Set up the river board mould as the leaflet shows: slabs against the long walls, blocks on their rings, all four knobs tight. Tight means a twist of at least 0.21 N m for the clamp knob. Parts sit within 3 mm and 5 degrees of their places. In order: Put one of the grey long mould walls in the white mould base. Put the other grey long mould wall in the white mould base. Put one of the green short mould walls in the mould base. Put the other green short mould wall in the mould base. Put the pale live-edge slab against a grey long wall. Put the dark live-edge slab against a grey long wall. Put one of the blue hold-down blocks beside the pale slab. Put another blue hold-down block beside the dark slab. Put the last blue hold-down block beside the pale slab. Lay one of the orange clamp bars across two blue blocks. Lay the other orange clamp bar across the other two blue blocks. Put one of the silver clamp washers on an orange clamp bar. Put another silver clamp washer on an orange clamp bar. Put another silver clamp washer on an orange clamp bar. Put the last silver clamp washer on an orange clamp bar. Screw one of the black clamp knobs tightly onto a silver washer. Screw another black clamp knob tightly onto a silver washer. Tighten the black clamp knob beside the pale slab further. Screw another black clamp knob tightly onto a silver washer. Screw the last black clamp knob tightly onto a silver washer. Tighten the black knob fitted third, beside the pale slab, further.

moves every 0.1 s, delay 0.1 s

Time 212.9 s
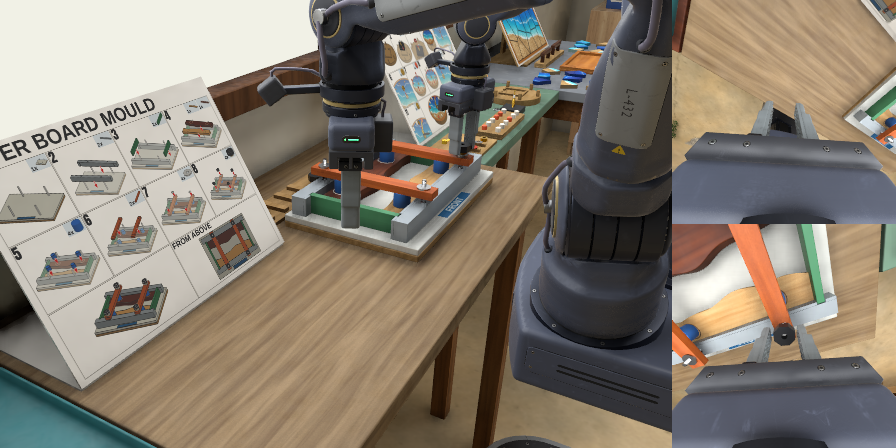C527 R560609536500600500570500572037e622503532 L506588419500600500502500600031e558506366

R501499500500445500500
R501499500500444500500
R501499500500444500500
R501500499500446500500
R501500499500445500500e503504508
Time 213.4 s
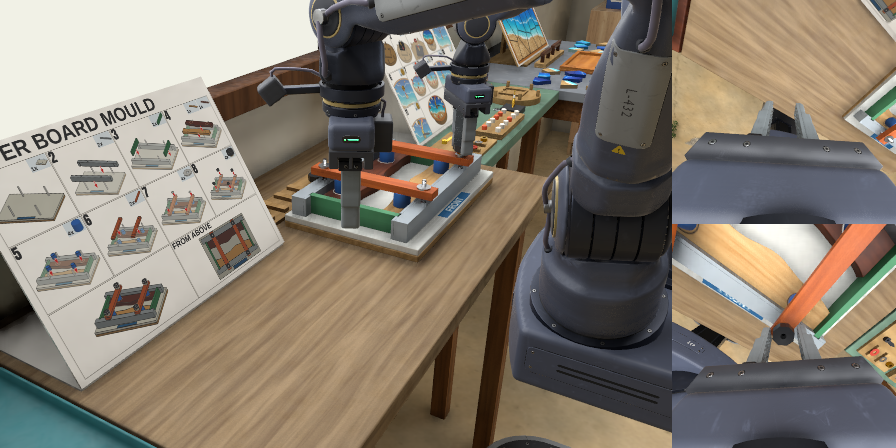C527 R560609536500600500470500596037e623504534 L506588419500600500502500600031e558506366

R501499500500444500500
R501499500500444500500
R501500499500444501500
R501500500500445501500
R501499500500445500500
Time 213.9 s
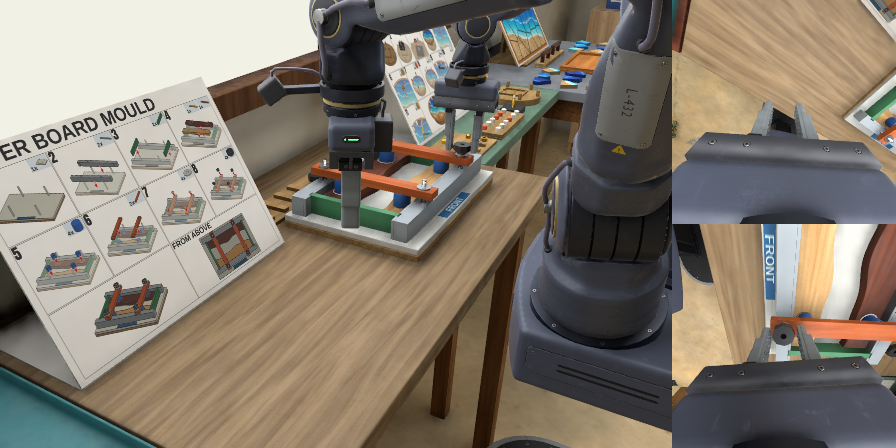C527 R560609536500600500404500528037e624506538 L506588419500600500502500600031e558506366

R501499500500444500500
R501500500500445500500
R501500500500448500500
R501499499500466500500
R501499499500486501500
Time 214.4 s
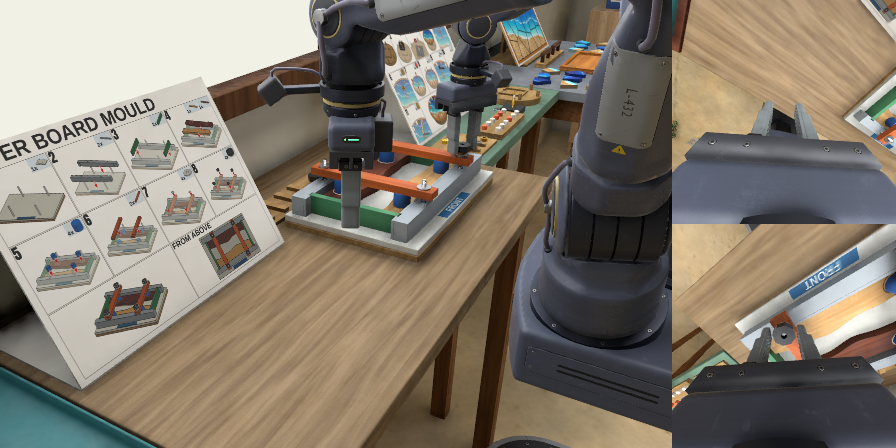C527 R560609536500600500422500438037e625508541 L506588420500600500502500600031e558506366

hold
R501500500500500500463
hold
hold
hold
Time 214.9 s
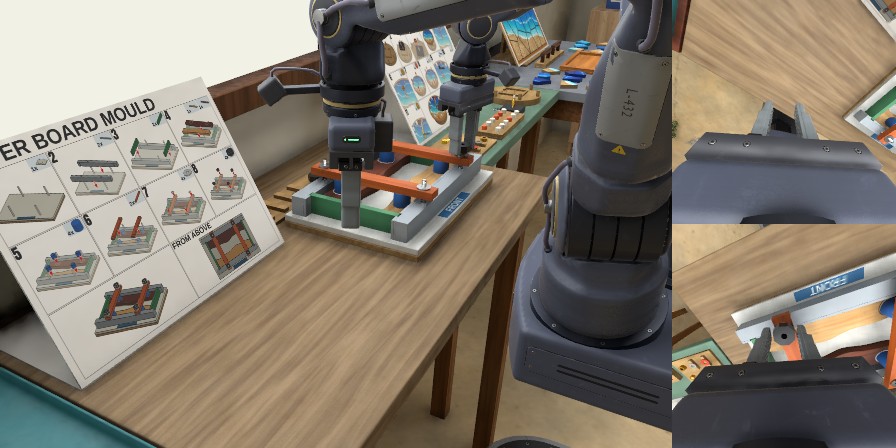C527 R560609536500600500430500428037e625508541 L506588419500600500502500600031e558506366

hold
hold
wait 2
R501499500500522500500
R501499500500544500500e499497497
R501499500500555500500
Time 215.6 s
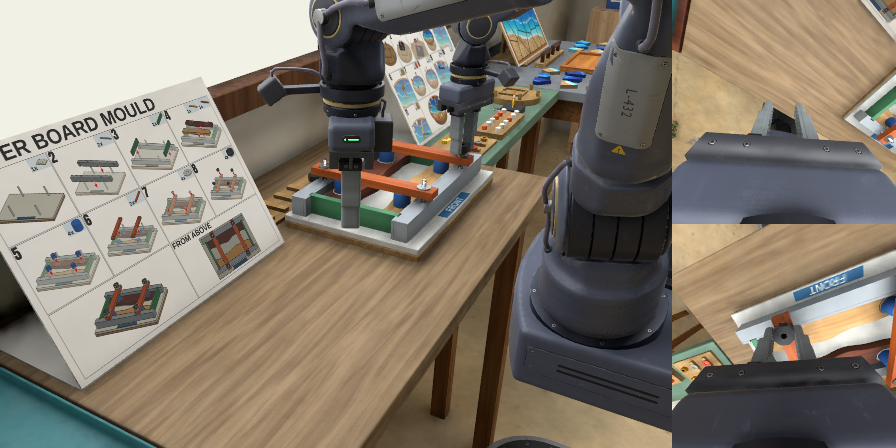C527 R560609536500600500424500435029e625508541 L506588419500600500502500600031e558506366

R501499499500556500500
R501499499500556500500
R501499499500556500500
R501499499500555500500
R501499499500556500500
